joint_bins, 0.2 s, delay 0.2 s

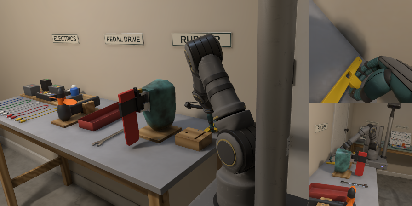R joints 22 32 -29 105 -31 22 72, 354 -396 12, 0 0 -100, 1 -100 0, 24, tips 13 21 104, 20 58 105, 6 58 105. Torso joints 457. Base. Camera -213 623 522, 62 -72 -31, -77 -63 -9

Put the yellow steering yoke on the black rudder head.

128 128 128 128 128 128 128 15 128 127 128 128 126 128 128 126 128 128 128 128 128
